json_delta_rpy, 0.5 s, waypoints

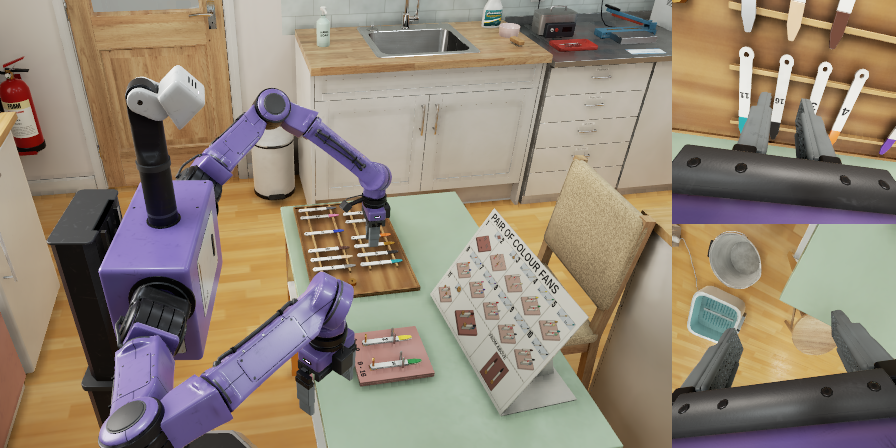R 383 -316 1052, 0 0 -100, 68 74 0, 94. L 526 394 871, 0 -1 -100, -15 99 -1, 28. Base. Camera 372 -1055 1910, 3 83 -56, 100 -3 1

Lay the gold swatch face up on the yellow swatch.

{"right": {"position": {"x": 0.0, "y": -0.1, "z": 0.1}, "rotation": {"roll": -0.1, "pitch": 0.0, "yaw": 0.0}}, "left": {"position": {"x": -1.6, "y": 41.1, "z": -23.6}, "rotation": {"roll": 0.3, "pitch": 0.0, "yaw": 0.1}}, "base": {"forward": 0.1, "left": 0.0, "turn_left": 0.0}}
